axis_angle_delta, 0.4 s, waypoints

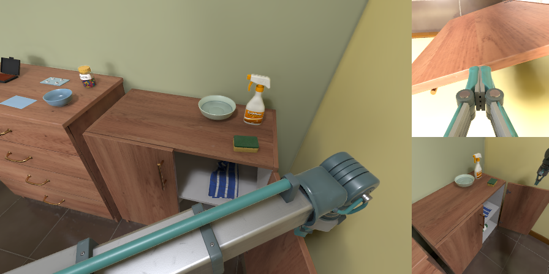R 466 -597 854, 6 0 -100, 100 -1 6, 0. Base. Camera 180 -399 1360, 74 14 -65, 22 -98 3

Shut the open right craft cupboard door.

position: 1.6 -6.5 -2.5; rotation: 0.04 1.00 -0.04 3.5
base: 0.0 0.0 0.0
